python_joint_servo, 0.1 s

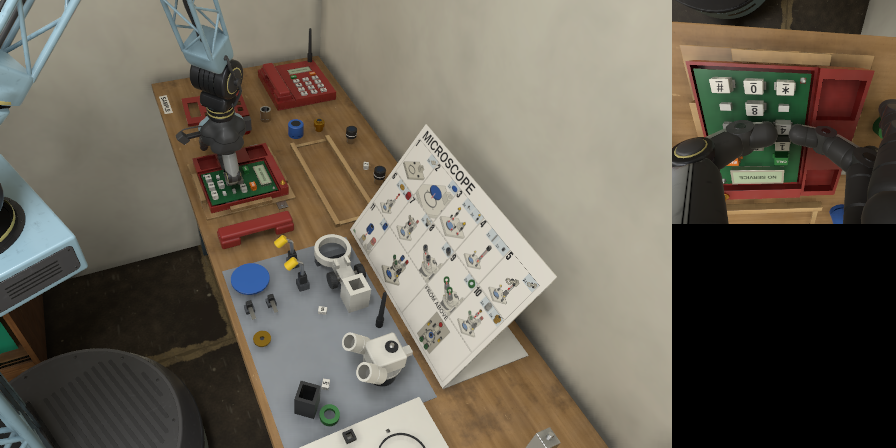R joints 5 39 13 124 -17 17 -47, 587 66 37, 2 6 -100, 38 92 6, 11, tips 0 -19 158, 30 109 169, 0 15 160, -30 108 169. Torso joints 493. Base. Camera 21 -802 933, 51 46 -72, 70 -71 5
arm.servo_j([0.092, 0.677, 0.219, 2.170, -0.290, 0.289, -0.822])
arm.gripper.move(0.011)
arm.move_thumb(0.000, -0.019, 0.158)
arm.move_index(0.030, 0.109, 0.169)
arm.move_middle(0.000, 0.015, 0.160)
arm.move_ring(-0.030, 0.108, 0.169)
torso.move(0.493)
base.move(0.000, 0.000, 0.000)

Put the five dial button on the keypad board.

arm.gripper.move(0.017)
arm.move_thumb(0.000, -0.022, 0.158)
arm.move_index(0.030, 0.120, 0.161)
arm.move_middle(0.000, 0.019, 0.160)
arm.move_ring(-0.030, 0.119, 0.162)
